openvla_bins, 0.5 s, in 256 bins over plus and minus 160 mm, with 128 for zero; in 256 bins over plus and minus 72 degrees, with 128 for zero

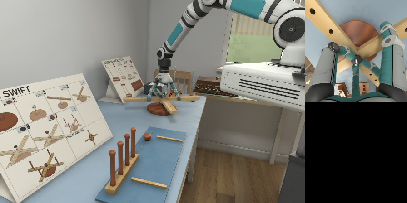R 58 -26 1216, -4 95 30, -20 -31 93, 24, tips 0 -19 131, 90 -29 145, 12 17 133, -13 16 133, -95 -31 143. Camera 428, 4 -95 -31

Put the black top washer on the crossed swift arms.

129 115 124 128 128 128 66 128 120 128 140 124 120 133 133 128 124 135 128 119 125 121
